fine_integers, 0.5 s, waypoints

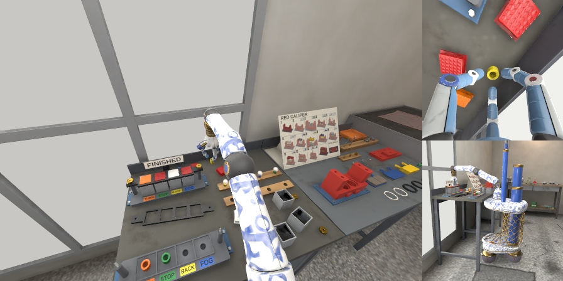R 678 98 914, 0 -2 -100, 97 23 0, 37, tips 0 -27 146, 23 13 146, -23 13 146. Base. Head -4 34. Camera 29 145 1465, 83 -5 -56, -6 -100 0
67827,9801,91360,19413,24569,-189,3715,0,-2662,14640,2312,1295,14624,-2307,1326,14629,0,0,0,-636,5956

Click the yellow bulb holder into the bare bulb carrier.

68027,9788,88960,19414,24571,-189,2108,0,-1802,14643,1584,922,14627,-1579,953,14631,9,-3,0,-636,5956
